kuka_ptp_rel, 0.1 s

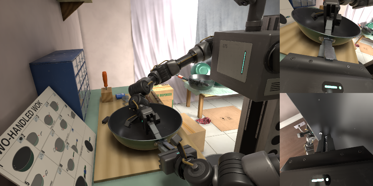R joints 68 -3 -76 54 -42 29 -36, 553 216 75, -19 93 -32, -11 -34 -93, 8. L joints 76 60 -109 92 4 43 -115, 546 249 66, 19 -95 -24, -98 -20 0, 7. Torso joints 596. Base. Camera 695 733 475, -14 -92 -36, -98 17 -5

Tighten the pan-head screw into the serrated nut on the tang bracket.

R: GRIP(0.4)
L: PTP_REL {A1 0.00, A2 0.03, A3 0.00, A4 0.07, A5 0.00, A6 -0.07, A7 -0.01}
L: GRIP(21.8)
